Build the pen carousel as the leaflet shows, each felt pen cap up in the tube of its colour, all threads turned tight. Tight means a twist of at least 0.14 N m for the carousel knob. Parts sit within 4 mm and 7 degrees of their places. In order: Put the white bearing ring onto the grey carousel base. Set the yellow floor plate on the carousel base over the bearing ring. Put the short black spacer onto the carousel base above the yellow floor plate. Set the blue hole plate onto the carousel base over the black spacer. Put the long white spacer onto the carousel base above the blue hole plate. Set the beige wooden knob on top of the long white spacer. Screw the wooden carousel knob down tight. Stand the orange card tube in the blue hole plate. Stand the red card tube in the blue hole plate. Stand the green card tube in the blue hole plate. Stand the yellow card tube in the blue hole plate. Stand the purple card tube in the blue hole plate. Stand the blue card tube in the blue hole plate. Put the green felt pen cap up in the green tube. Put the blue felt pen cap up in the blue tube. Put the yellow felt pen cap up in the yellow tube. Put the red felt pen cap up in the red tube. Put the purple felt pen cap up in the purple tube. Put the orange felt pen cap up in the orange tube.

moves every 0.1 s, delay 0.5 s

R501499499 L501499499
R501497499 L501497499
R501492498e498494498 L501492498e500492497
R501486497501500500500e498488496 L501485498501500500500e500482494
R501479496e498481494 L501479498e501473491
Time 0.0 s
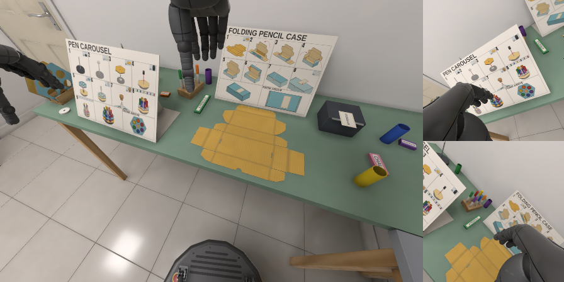C552 R493538321500600500508500600096t515488623i521606624m504606625r487607622l472604602e568507286 L408552316500600500492500400096t515512623i521394624m504394625r487393622l472396602e366540235 E505542

R501476497e498479494 L501475498e501467491
R501471499e497475493 L501471498e502461490
R501470499e497473492 L501468499e503459490
R501473499e497475493 L501472500e502464492
R501476500e498477494 L502475500e502468494
R501478500e498478495 L502478500e501471495
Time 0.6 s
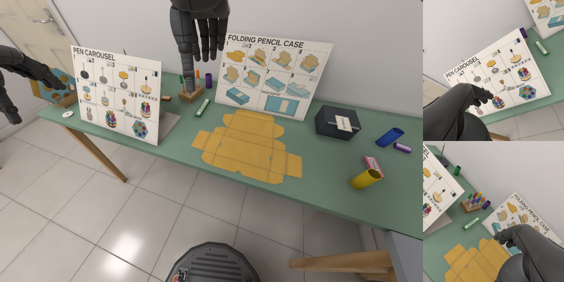C551 R493537323500600501508499600096t515488623i521606624m504606625r487607622l472604602e568506287 L408552319501600500492500400096t515512623i521394624m504394625r487393622l472396602e367535235 E505542

R501477500e498477495 L501476500e501470495
R502475500e498476495 L501475500e501470495
R502477500e498477496 L501476500e501471496
R502478500e498478496 L501477500e501473497
R501479500e498479497 L501479500e501475498
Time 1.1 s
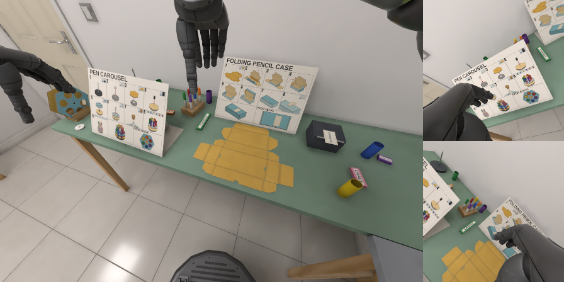C548 R494538330500600500508500600096t515488623i521606624m504606625r487607622l472604602e568508291 L409552326501600500492500400096t515512623i521394624m504394625r487393622l472396602e369530238 E505542

R501478501e498479497 L502478501e501475498
R501478501e498478497 L502478501e501474498
R501477501e498478497 L501477500e501474499
R502479500e498479498 L501478500e500477499
R501480500e498480499 L501479500e500478499
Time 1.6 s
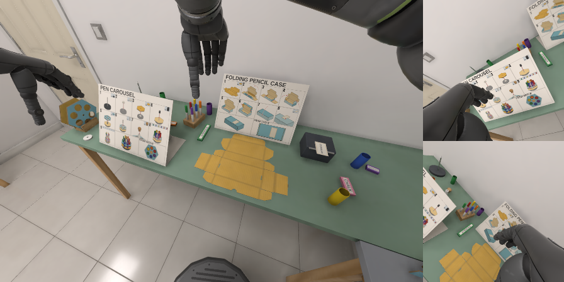C545 R494539335500600501508499600096t515488623i521606624m504606625r487607622l472604602e568510294 L409554331501600500492500400096t515512623i521394624m504394625r487393622l472396602e370528242 E505542

R501479500e498479499 L501479500e500477500
R501478500e498478499 L501478500e500476500
R502477500e499477499 L501477500e500476500
R502481500e499480501 L502480500e499479501
R502486500e500483502 L502485500e498485501
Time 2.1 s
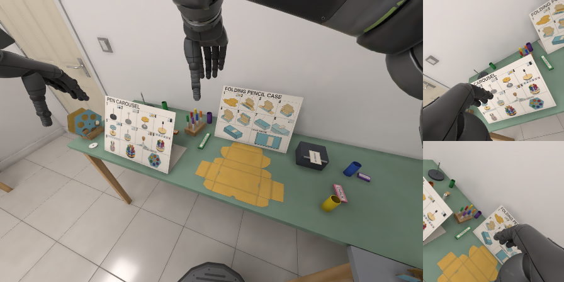C544 R495540339500600500508500600096t515488623i521606624m504606625r487607622l472604602e568511296 L409555335501600500492500400096t515512623i521394624m504394625r487393622l472396602e371527244 E505542

R501492499 L502492500499500500500e499491502
R501497499499500500500
L501499499
hold
hold
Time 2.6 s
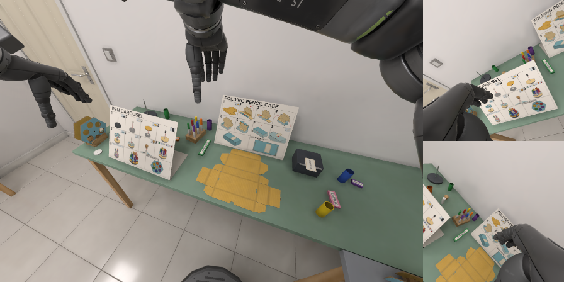C543 R495542340500600500508500600096t515488623i521606624m504606625r487607622l472604602e569512297 L410556336500600500492500400096t515512623i521394624m504394625r487393622l472396602e371527245 E505542

hold
E500501
E499508
E498515
L501498499 E498517
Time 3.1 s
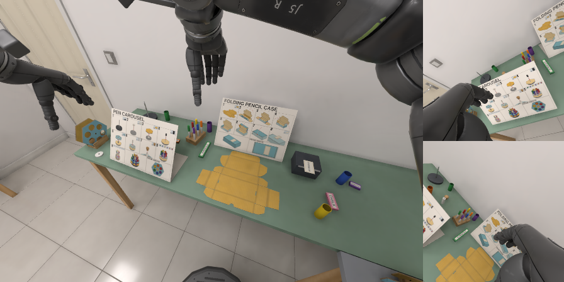C543 R495543340500600500508500600096t515488623i521606624m504606625r487607622l472604602e568513297 L410558336501600499492499400096t515512623i521394624m504394625r487393622l472396602e372528245 E505542

hold
hold
hold
hold
hold
hold
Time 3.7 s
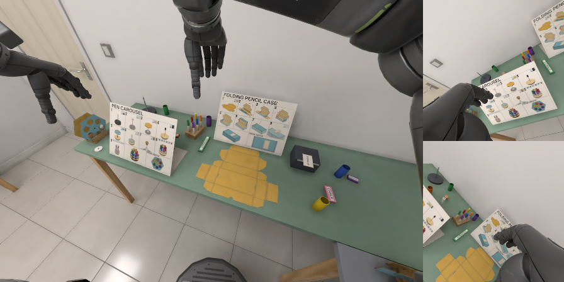C546 R494542341500600500508500600096t515488623i521606624m504606625r487607622l472604602e568512298 L409556336501600499492500400096t515512623i521394624m504394625r487393622l472396602e371527245 E505545

hold
R501499499500500501500
R500501498499500502500
R498503497497499505500
R495505494495498508500e505504502
R492507492492498512500e509505502
R490508488490498515500e511507502
R487508485487498519500e514511503
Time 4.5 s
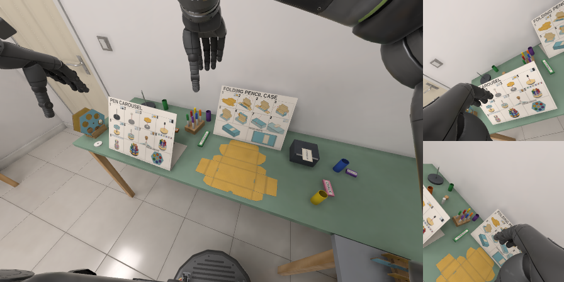C547 R494542341499600499507501600096t515488623i521606624m504606625r487607622l472604602e568512298 L409556336501600499493500400096t515512623i521394624m504394625r487393622l472396602e371527245 E505546

R485506482485498522500e516513504
R483501480482499526500e519515504
R483496477479500529500e521517504
R484490475475502532500e525520502
R486482475472503535500e526522501
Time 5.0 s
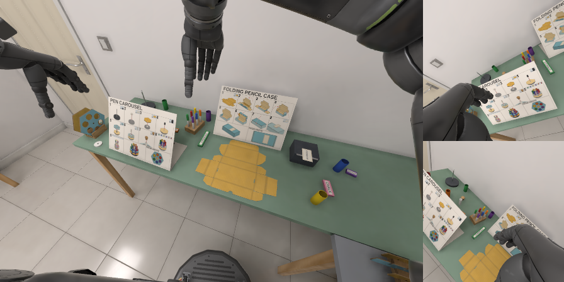C547 R488546336479597485502516599096t515488623i521606624m504606625r487607622l472604602e573515300 L409556336501600499493500400096t515512623i521394624m504394625r487393622l472396602e371527245 E505546

R490473477469506537500e527524500
R495464481465508539500e529527499
R502456488462510539500e530528497
R511450498459512540500e530530495
R522448509455513540500e532530491
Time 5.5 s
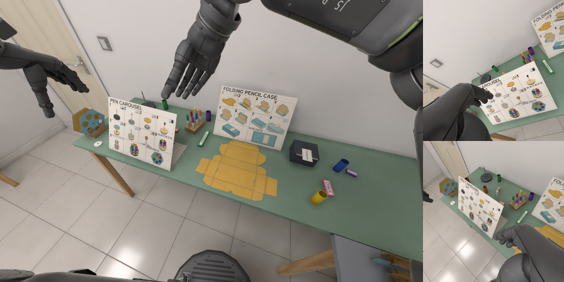C547 R478542324438563454487549586096t515488623i521606624m504606625r487607622l472604602e584524301 L409556336501600499493500400096t515512623i521394624m504394625r487393622l472396602e371527245 E505546

R534449521452515540500e532530488
R545455534449516539500e531530486
R555465544447517539500e531531483
R565478553445518538500e530528480
R573494559443519537500
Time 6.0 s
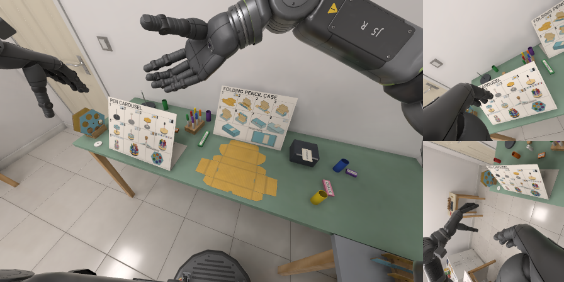C547 R478518320414478455456576547096t515488623i521606624m504606625r487607622l472604602e599537299 L409556336501600499493500400096t515512623i521394624m504394625r487393622l472396602e371527245 E505546

R579509560441519537500
R581525555441519536500
R580536547442519536500e523516474
R578544535444519536500e521512474
R572548523447519536500
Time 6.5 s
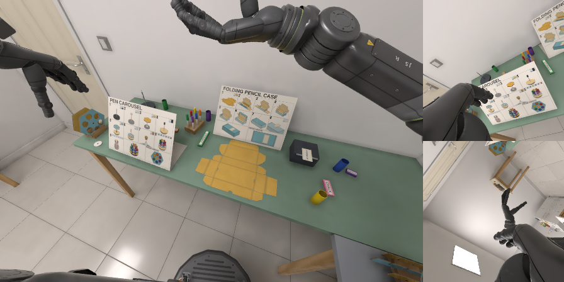C547 R507501346448421531417555501096t515488623i521606624m504606625r487607622l472604602e614551290 L408556336501600499493500400096t515512623i521394624m504394625r487393622l472396602e371527245 E505546

R567548510450519536500
R559546499453519536500
R551543488456520535500
R544539480458521534500
R537535472461521532500
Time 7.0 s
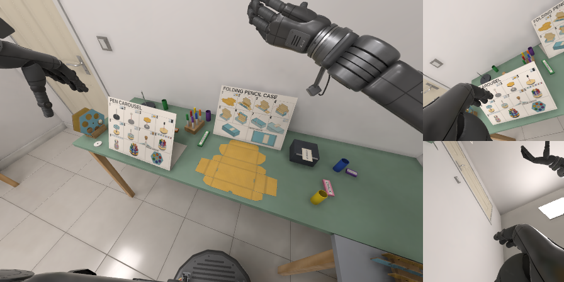C547 R547520370506477597400496505096t515488623i521606624m504606625r487607622l472604602e625557277 L408555336501600499493500400096t515512623i521394624m504394625r487393622l472396602e371527245 E505546

R531530467465520529500
R525526464468519527500
R521521462471519524500
R517518461473518521500
R514514462475517517500
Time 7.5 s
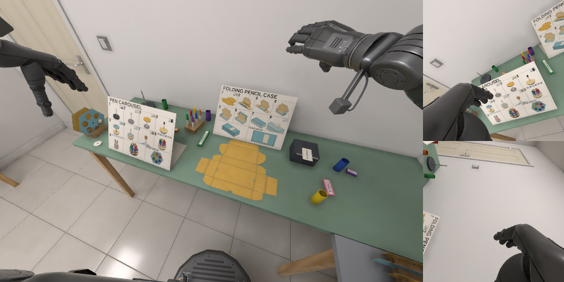C547 R572544364527558577424464554096t515488623i521606624m504606625r487607622l472604602e631557268 L408555336501600499493500400096t515512623i521394624m504394625r487393622l472396602e371527245 E505546

R511511465478515514500
R508508468481513511500
R507506472484511509500
R505504476486509507500
R505502481489507506500
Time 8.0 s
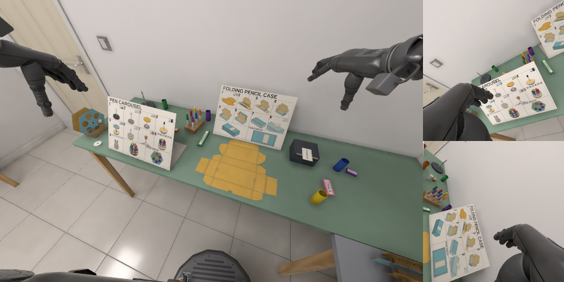C547 R581557344513594532459476588096t515488623i521606624m504606625r487607622l472604602e634555260 L408555336501600500493500400096t515512623i521394624m504394625r487393622l472396602e371527245 E505546

R503501487492505504500
R502501492
R501500497498501500500
hold
R500499500
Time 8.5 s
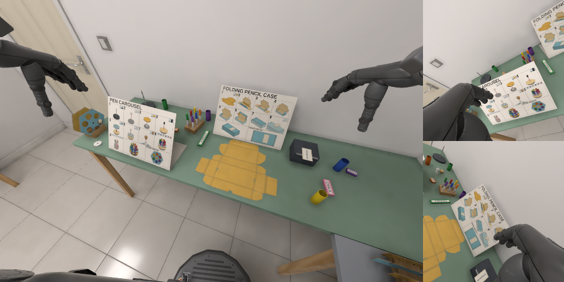C547 R584560330502600504479496598096t515488623i521606624m504606625r487607622l472604602e636554256 L408555336501600500493500400096t515512623i521394624m504394625r487393622l472396602e371527245 E505546

hold
hold
hold
Li498500500m500513500r500505501
Li496500500m500539491r500528499l501515506
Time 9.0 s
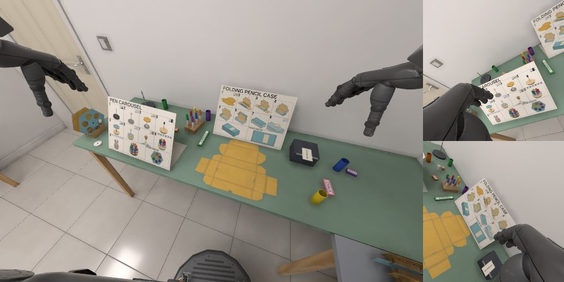C547 R585560327500600500481500598096t515488623i521606624m504606625r487607622l472604602e636553256 L408555336501600500493500400096t515512623i521394624m504394625r487393622l472396602e371527245 E505546

Li495500500m501556468r501559478l505546502
Lm502544454r502557452l507562477
Li498500500m502520462r503531449l505545453
Lr501507469l502516461
Lm500501494l500500480
Ll501500496
L501504500501498500500t500496501i500504501r500500499l501500497
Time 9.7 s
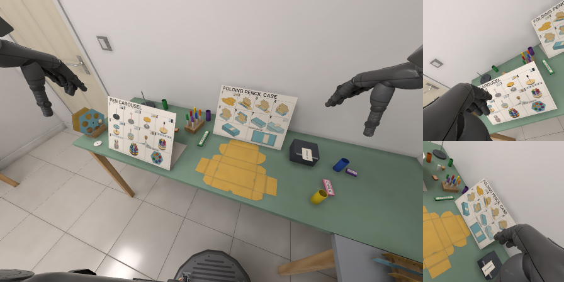C547 R585560327500600500481500598096t515488623i521606624m504606625r487607622l472604602e636553256 L408555336501600500493500400077t515512623i517395624m505446603r487443609l475431608e371527245 E505546

L503517498502493499500t500490502i500510502
L506532497503487497500t500488501i500512501
L508547495503481495500t500489499i500513495
L510557494504477494500t500490495i500511491
L512563494505474494500t500490489i500511485
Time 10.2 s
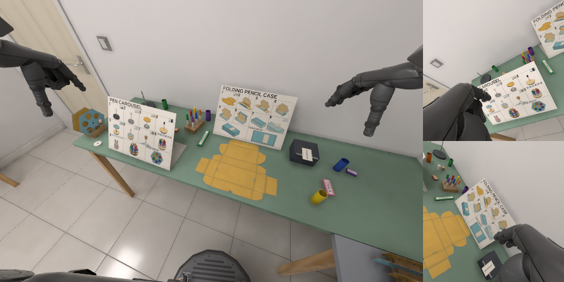C547 R585560327500600500481500598096t515488623i521606624m504606625r487607622l472604602e636553256 L408555336501600500493500400072t515512623i515395624m506456575r490460567l478462562e371527245 E505546

L514565494506473494500t500490485i499504492
L514565493505473493500t500495491i500503494
L513565493505473493500t499499498i500502498e499566522
Re500502501 L511562494505474494500t500497501i501505497m500500498r500499498l500499499e505583521
L510555496505477495500t500500499i500499500m500500499r500499500e512580516
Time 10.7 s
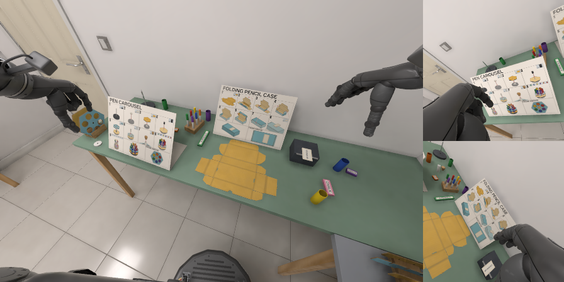C547 R585560327500600500481500598096t515488623i521606624m504606625r487607622l472604602e636553256 L412575334506600506521505402043t515494622i515416618m506457575r490460566l479461560e367541245 E505546

L508545496504481496500t500497498i500501500r500500499
L506529497503487497500t500501497i500498500m500500501r500500501l501500501
L503513498
L500504499500498500500t500501499
hold
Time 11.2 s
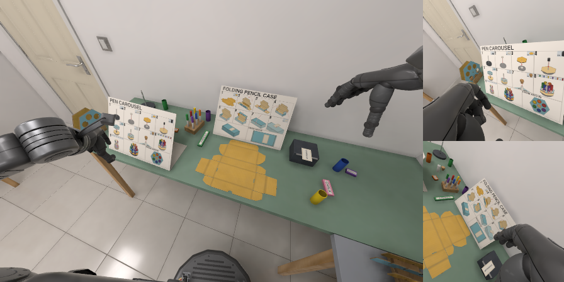C547 R585561327500600500481500598096t515488623i521606624m504606625r487607622l472604602e636554256 L419608332512597519561508421031t515485611i516423609m506456574r490460565l478461559e367572253 E505546

hold
hold
hold
hold
L500498500
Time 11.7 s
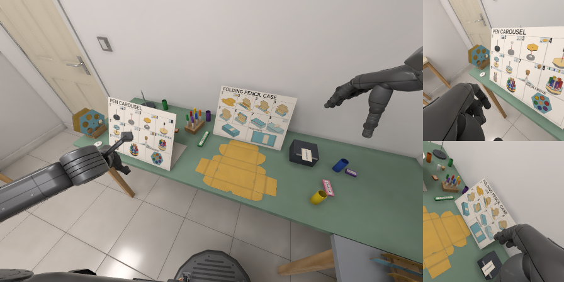C547 R585561327500600500481500598096t515488623i521606624m504606625r487607622l472604602e636555256 L420618331512596524573508432032t515486608i516421609m506456574r490459566l479461560e370583255 E505546

hold
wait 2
B501501500
B504505500
B509511501
B515518502
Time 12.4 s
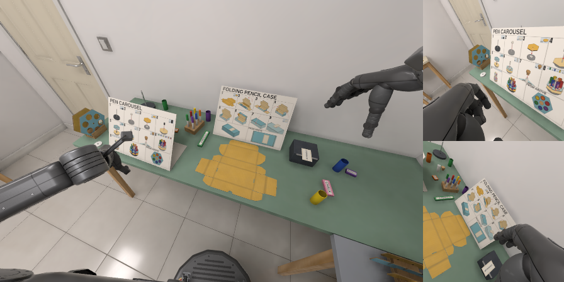C547 R585561327500600500481500598096t515488623i521606624m504606625r487607622l472604602e636555256 L420618331512596524573508432032t515486608i516421609m506456574r490459566l479461560e370582255 E505546

B520525503
B525531503
B530537504
B535542504
B538547504
B541550505
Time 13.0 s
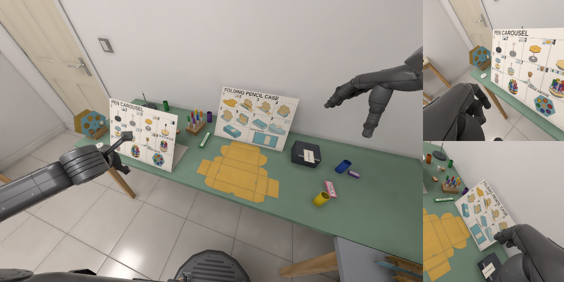C547 R584561328500600500481500598096t515488623i521606624m504606625r487607622l472604602e633555259 L420618332512596524573508432032t515486608i516421609m506456574r490459566l479461560e368582257 E505546

B544554505
B546556506
B547558505
B547558506
B547558506
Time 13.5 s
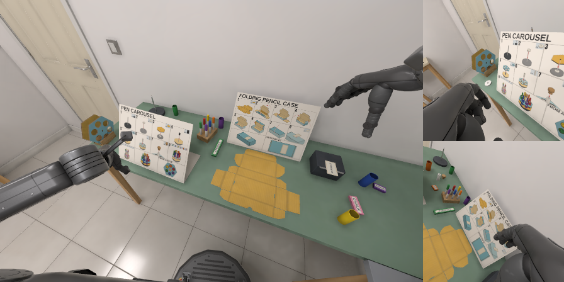C547 R584561327500600500481500598096t515488623i521606624m504606625r487607622l472604602e633555259 L420618331512596524573508432032t515486608i516421609m506456574r490459566l479461560e367582257 E505546

B546557506
B545556505
B543553505
B540549505
B537545505
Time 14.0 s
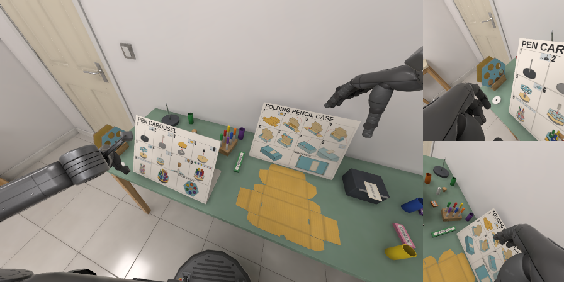C547 R585561327500600500481500598096t515488623i521606624m504606625r487607622l472604602e633555259 L421618331512596524573508432032t515486608i516421609m506456574r490459566l479461560e368582257 E505546

B533541504
B528535503
B524530503
B519523502
B514516502
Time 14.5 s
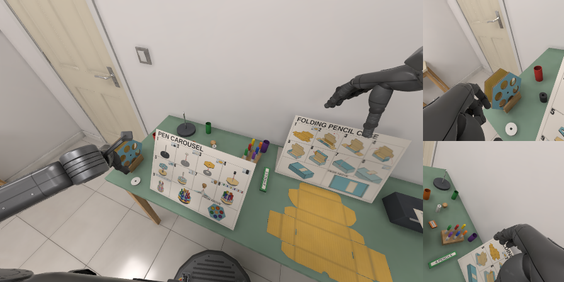C547 R585561327501600500481500598096t515488623i521606624m504606625r487607622l472604602e634554258 L421618331512596524573508432032t515486608i516421609m506456574r490459566l479461560e369582256 E505546

B508509501
hold
hold
hold
hold
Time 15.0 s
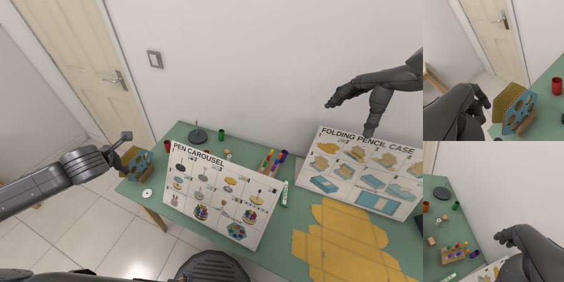C547 R585561327501600500481500598096t515488623i521606624m504606625r487607622l472604602e636554256 L421618331512596524573508432032t515486608i516421609m506456574r490459566l479461560e371582254 E505546

hold
hold
L501510499501496499500
L504522497502491498500
L507536495502486496500
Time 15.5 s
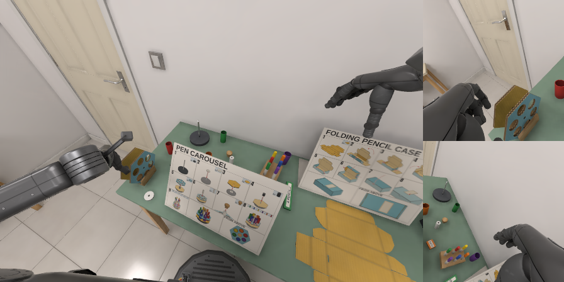C547 R585561327500600500481500598096t515488623i521606624m504606625r487607622l472604602e635555257 L420618331512596524573508432032t515486608i516421609m506456574r490459566l479461560e370582255 E505546

L508544494503482496500
L509551494504479495500
L510555493504478495500e529547494
L510556493504478495500e531543493
L510555493504478495500e532539492
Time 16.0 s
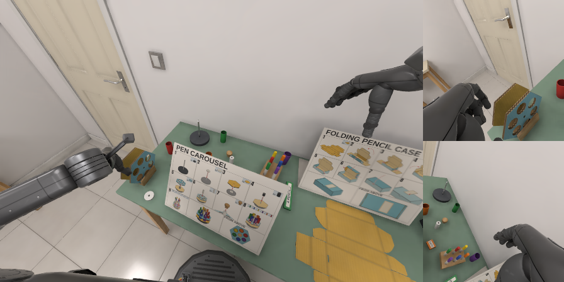C547 R585561327500600500481500598096t515488623i521606624m504606625r487607622l472604602e636555256 L421624331512596526578508438032t515486608i516421609m506456574r490459566l479461560e374590255 E505546

L509551494503481496500e529533491
L506545496502486497500
L503534498502493498500
L501526499501497499500
L499514500
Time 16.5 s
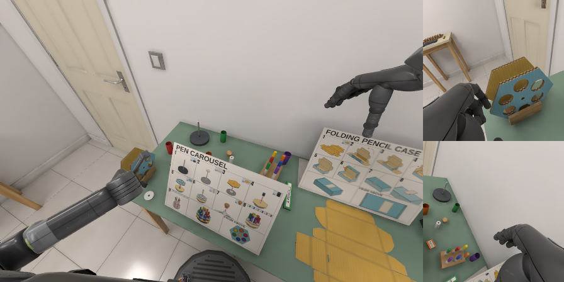C547 R585561327500600500481500598096t515488623i521606624m504606625r487607622l472604602e636554256 L426649328509593536595503469032t515486608i516421609m506456574r490459566l479461560e387612252 E505546

hold
L499500500
hold
hold
L502506500
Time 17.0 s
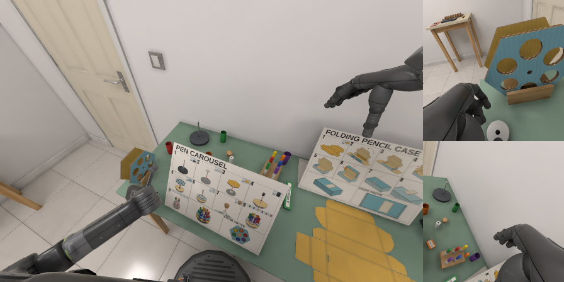C547 R585561327500600500481500598096t515488623i521606624m504606625r487607622l472604602e636555256 L428668327506591540599500486032t515486608i516421609m506456574r490459566l479461560e395620249 E505546

L504512500
L504517500
L501516500
L500511500
hold
hold
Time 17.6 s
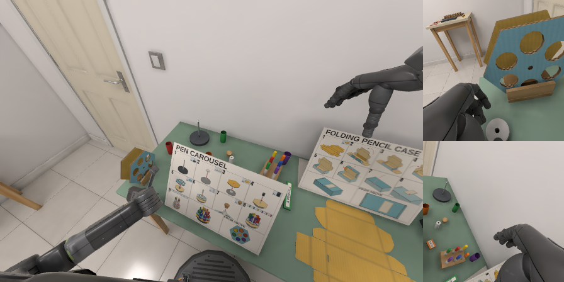C547 R585561327500600500481500598096t515488623i521606624m504606625r487607622l472604602e636555256 L428670327506591540599500486032t515486608i516421609m506456574r490459566l479461560e396621248 E505546

hold
L499501500
L499503500
L499504500
L500505499e499499502
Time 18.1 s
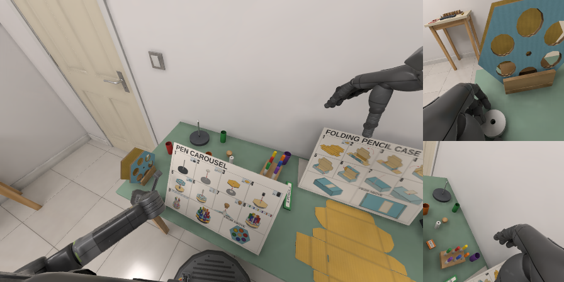C547 R585561327500600500481500598096t515488623i521606624m504606625r487607622l472604602e636555256 L429675327506591540599500486032t515486608i516421609m506456574r490459566l479461560e398622248 E505546

L500500500e500500500
hold
hold
hold
hold
hold
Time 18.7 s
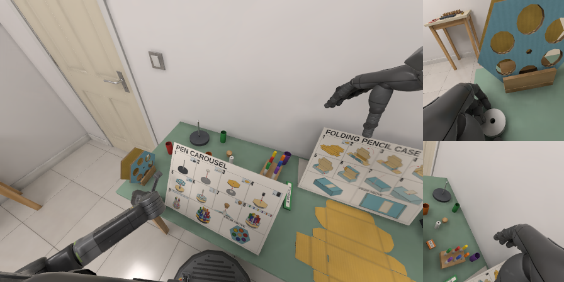C547 R585561327500600500481500598096t515488623i521606624m504606625r487607622l472604602e636555256 L429677327506591541599500486032t516485608i516421609m506456574r490459566l479461560e397622248 E505546

Li500501499
Lt501494498i501506498
Lt502488499i502511499
Li501511500
Li500505500
Lt499499498i500503498m500500499r500500499l500500499
L500501500t499496497i501506496m501500497r500500497l500500497
Lt500493497i502509496
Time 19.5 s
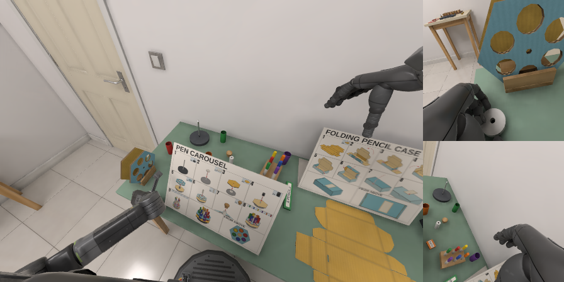C547 R585561327500600500481500598096t515488623i521606624m504606625r487607622l472604602e636555256 L429677327506591540599500486024t516480607i517427608m506456574r490459566l479461560e398622248 E505546

L500501500i501508497m500500497r500500497l501500497
Lt501490497i502510497m500500497r500500497
L499501501m500500497l501499498
Lm500500497r500500497l500500498
hold
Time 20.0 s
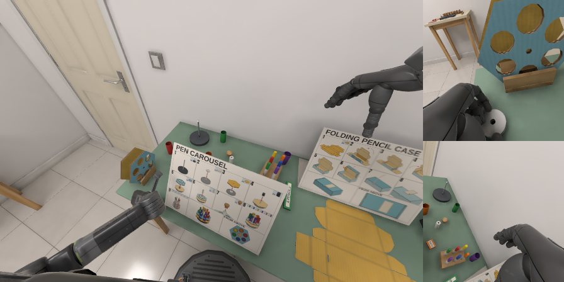C547 R585561327500600500481500598096t515488623i521606624m504606625r487607622l472604602e636555256 L429677327506591540599500486022t516479607i517428607m507456572r490460564l479461558e398622248 E505546

L500501500m500500497r500499497l500500498
hold
Lm500500497r500499498l500499498
hold
hold
L499490500m500499499r500499499l500499499
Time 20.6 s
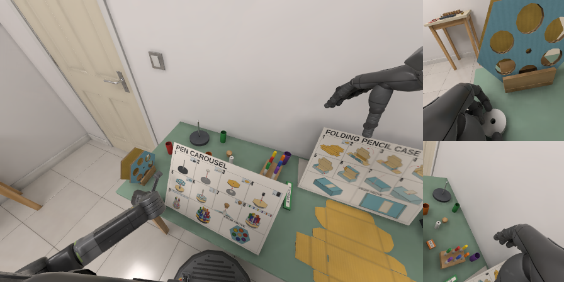C547 R585561327500600500481500598096t515488623i521606624m504606625r487607622l472604602e636555256 L429677327506591540599500486022t517479606i518428607m506456567r490460559l479460554e398622248 E505546

L499478501499501500500
L499465503499506501500
L501457504498513503500e480482509
L501448505497521505500e472473512
L502442507496528507500e467464515
L502440508496532507500e466458514
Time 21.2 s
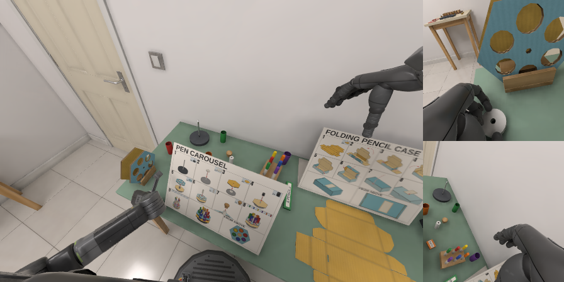C547 R585561327500600500481500598096t515488623i521606624m504606625r487607622l472604602e636555256 L429675327506591540599500486022t517479607i518428608m506456563r490458557l478459551e397622248 E505546

L503439509496533507500e467454514
L503439508495533507500e469451513
L503439508495533508500e472448512
L503438508495534508500
L504439508496533507500
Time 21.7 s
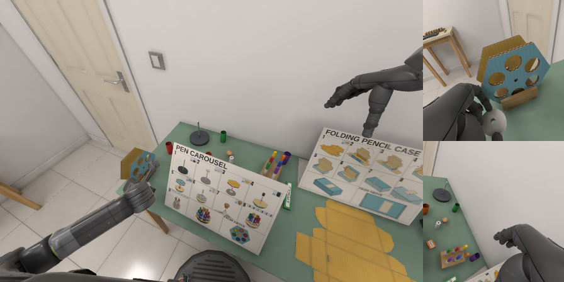C547 R585561327500600500481500598096t515488623i521606624m504606625r487607622l472604602e636555256 L430651329510594533589506456022t517479607i518428608m506455563r490458556l478458551e384608253 E505546

L504439508496533507500
L504439509495533507500
L504439509495533507500
L504440508495533507500
L504445506496530507500
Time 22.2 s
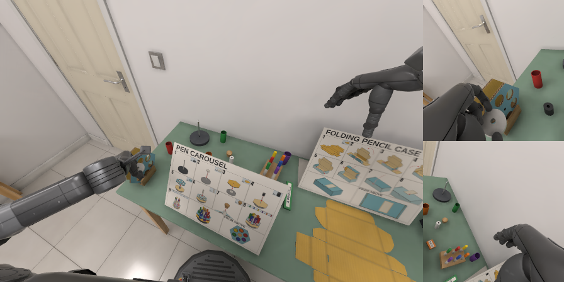C547 R585561327500600500481500598096t515488623i521606624m504606625r487607622l472604602e636555256 L432622332512598518551509414022t517479607i518428608m506455563r490458556l478458551e372583258 E505546

L504451506496527506500
L504460505497523505500
L503468504497518504500
L501481502498511503500
hold
